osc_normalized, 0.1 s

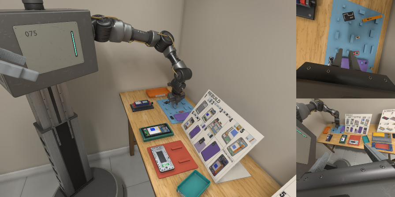R 368 -167 590, 10 81 -57, 99 -14 -3, 110. L 317 642 85, -22 32 -92, 58 80 14, 20. Base. Camera 805 -266 719, -54 67 -51, 77 64 2

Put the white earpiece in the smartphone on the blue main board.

[0.000, 0.000, 0.000, 0.000, 0.000, 0.000, -1.00, -0.009, 0.045, 0.002, 0.028, 0.022, -0.112, 0.64, 0.000, 0.000, 0.000]
